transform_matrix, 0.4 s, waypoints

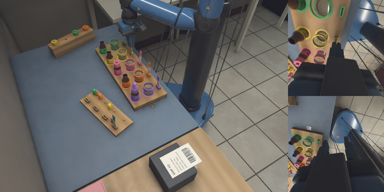R 260 -180 176, 0 0 -100, -84 -54 0, 46. L 308 16 90, 0 0 -100, -99 -16 0, 1. Base. Camera 555 880 792, -22 -60 -77, -94 34 0
right matrix: 0.542 -0.841 0.001 0.260 -0.841 -0.542 0.000 -0.180 0.001 -0.001 -1.000 0.176; gripper: 0.046
left matrix: 0.161 -0.987 0.000 0.308 -0.987 -0.161 0.000 0.016 0.000 0.000 -1.000 0.090; gripper: 0.001
base: 0.000 0.000 0.000

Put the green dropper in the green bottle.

right matrix: 0.542 -0.841 0.001 0.261 -0.841 -0.542 0.000 -0.180 0.000 -0.001 -1.000 0.176
left matrix: 0.161 -0.987 0.001 0.308 -0.987 -0.161 0.000 0.016 0.000 -0.001 -1.000 0.089; gripper: 0.022
